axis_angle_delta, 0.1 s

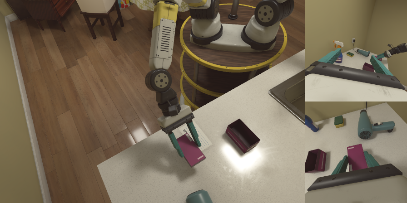R 785 -101 86, 49 50 -72, 71 -70 0, 60. L 483 317 269, 95 -30 -7, -31 -95 -4, 110. Camera 1065 -72 785, -52 -24 -82, -27 96 -11

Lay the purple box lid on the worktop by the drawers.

right position: 1.1 -1.7 -1.3; rotation: -0.03 -0.70 -0.71 0.3; gripper: 5.8
left position: 0.0 0.0 0.0; rotation: 0.17 -0.98 -0.04 0.1
